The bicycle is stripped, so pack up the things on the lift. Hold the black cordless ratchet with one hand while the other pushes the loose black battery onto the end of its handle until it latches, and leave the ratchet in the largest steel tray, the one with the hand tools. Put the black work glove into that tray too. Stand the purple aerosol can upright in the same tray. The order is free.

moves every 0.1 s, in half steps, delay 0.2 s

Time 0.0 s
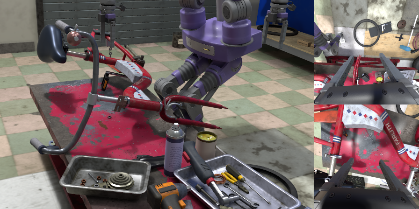C524 R445632704500600500557500418080e506538782 L626614674500600500558500418080e584509755

hold
R500504500 L500504500
R500516500e500516500 L500516500e497516499
R500532500e498532501 L500530500e495534498
R500544500e497544499 L500542500e492546498
R500552500e497546499 L500550500e492548493
R499554498e496548497 L499554498e492548490
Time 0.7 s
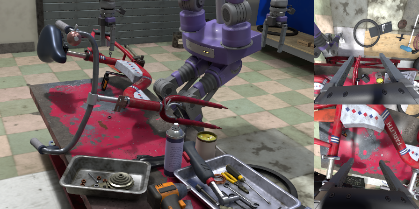C524 R445637704500600500557500418080e506541782 L626619674500600500557500418080e583512755

R499548498e497544499 L499550498e492548493
R500542500e497542499 L500542500e489548497
R500540500e498540501 L500540500e486548499
R500540500e496540500 L500542500e487548498
R500542500e496540500 L500542500e486546496
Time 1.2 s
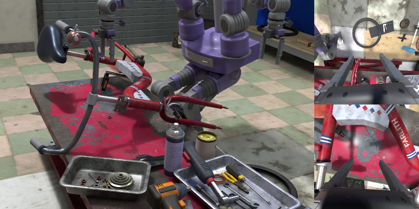C524 R445649704500600500557500418080e505554782 L626632673500600500558500418080e581526753

R500540500e496538500 L500540500e486546496
R500536500e498534501 L500538500e489544497
R501528502e499530503 L501530502e488540500
R501516502e499518503 L501516502e492526502
hold
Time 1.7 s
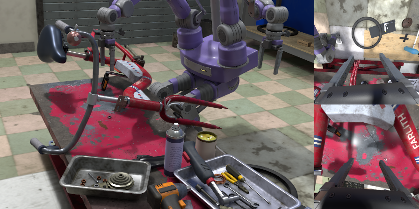C524 R445661704500600500557500418080e504564782 L626644673500600500558500418080e577538752

L500502500
hold
hold
hold
R505498497498498501500 L481506490500512500500
R512496493495494503500 L463510479502526499500
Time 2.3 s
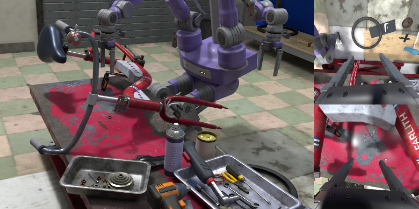C524 R445662704500600500557500418080e504566783 L626645673500600500558500418080e576542752

R516496491493492504500 L453514473503534498500
R517494490493492504500 L448516472502536499500
R518492488493490504500 L445516471502536499500
R520492487494490506500 L447514470502536499500
R520492487492490507500 L447514470502536499500
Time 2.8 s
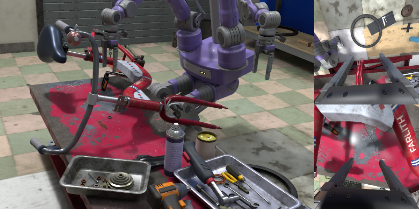C524 R447661703498600496561498421080e506563785 L618647669501600502540501409080e578541751

R521492488491490505500 L445514471502538499500
R521490488491490505500 L445514471502538499500
R522492486491490505500 L447516470502536499500
R522492486491490505500 L447516470502536499500
R521492488493490504500 L448514472502536499500
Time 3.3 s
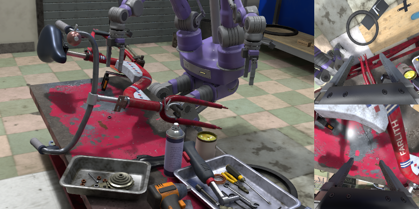C524 R453659699493599488569496428080e510559788 L602652660504600503503503400080e580542746

R521490488491490505500 L447514470502536499500
R520490487491490505500 L447514470502538499500
R520492487491490505500 L447516470502538499500
R522492486491490505500 L447516470503536501500
R523492487491490505500 L447514470503536501500
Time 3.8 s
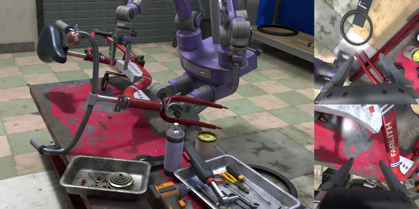C524 R459656695490597479576494435080e514555791 L587656652507600503468505405080e580543738

R523490487494490506500 L447514470502536499500
R521490488493490504500 L445514471502536499500
R520492487491490505500 L445516471502536499500
R520492487491490505500 L447516470502538499500
R523490487491490505500 L447514470502538499500
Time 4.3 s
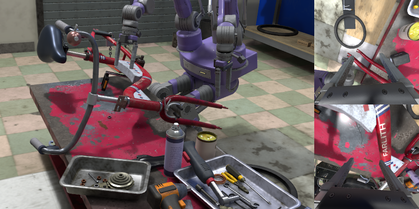C524 R465654692488595471582493443080e517552794 L572660643509600503438508422080e577546729

R523490487491490505500 L447514470502536499500
R523490487491490505500 L447514470500536500500
R522492486492490507500 L447516470502536499500
R520492487492490507500 L447514470502536499500
R521492488493490504500 L446514468502538499500
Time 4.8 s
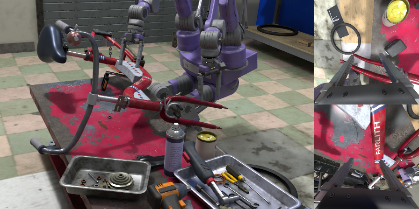C524 R471651688487592462587493452080e519550797 L558664635511599501415510448080e573551721

R523490487491490505500 L445516471502538499500
R523490487491490505500 L447516470502536499500
R521490488491490505500 L447514470502536499500
R520490487491490505500 L447514470502536499500
R522490486491490505500 L445516471502536499500
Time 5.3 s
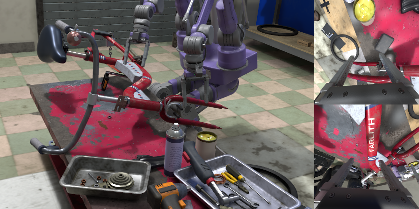C524 R477649685486588454592494461080e521548799 L543668627512599499403512481080e567558712

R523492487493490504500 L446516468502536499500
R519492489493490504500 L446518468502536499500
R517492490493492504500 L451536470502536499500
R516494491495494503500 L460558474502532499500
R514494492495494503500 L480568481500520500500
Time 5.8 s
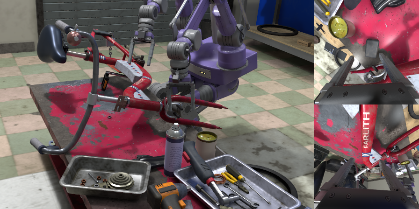C524 R483646682487584447595495469080e523547801 L530672619513599497402514512080e561567705

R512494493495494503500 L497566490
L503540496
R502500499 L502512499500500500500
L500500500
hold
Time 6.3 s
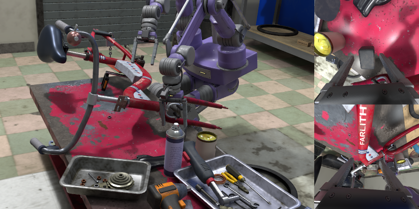C524 R486645680488581442597497475080e524547802 L524687614513599496406514531080e557577698

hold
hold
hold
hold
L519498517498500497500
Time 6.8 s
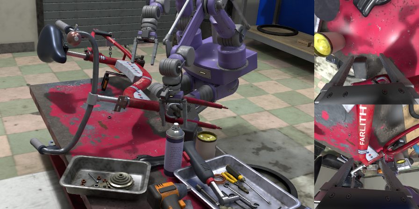C524 R486645680488581442597497475080e524547802 L524688614513599496406514531080e557578698

L537496534498500492500
L548494545496498489500
L549494546496498489500
L544494542497498490500
L535494531497498490500
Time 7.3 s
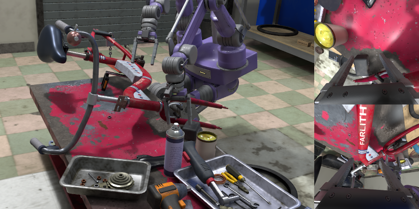C524 R486645680488581442597497475080e524547802 L530687620518598494407519530080e558572702

L519498517
L506500506501500497500
hold
hold
L505526497
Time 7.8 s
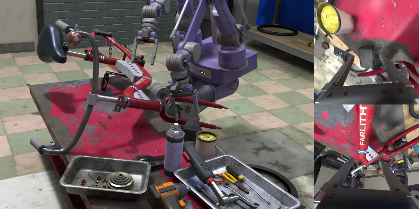C524 R486645680488581442597497475080e524547802 L537686627525597492408526529080e559567706

L511552496500502500500
L515562494
L515558494
L513552495
L511544496
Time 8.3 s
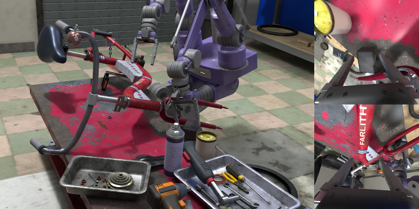C524 R486645680488581442597497475080e524547802 L540695626525597492408526530080e558571702

L506526499
hold
hold
L500500500500500500460
L500500500500500500460
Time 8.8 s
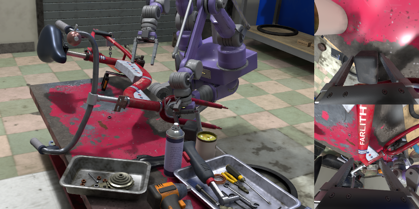C524 R486645680488581442597497475080e524547802 L542704626525597492408526530080e557577698

L500500500500500500460
L500500500500500500460
L502502499500500500490
L502504499500500500490
L502504499499500498490
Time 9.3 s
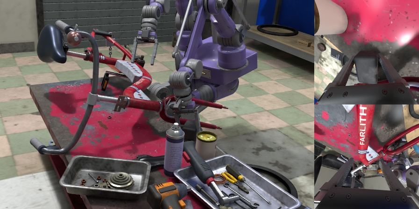C524 R486645680488581442597497475080e524547802 L542703626524597492408525530071e557576698

hold
hold
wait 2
L503506498500492500500
L504506500501486502500
L506508499501484502500
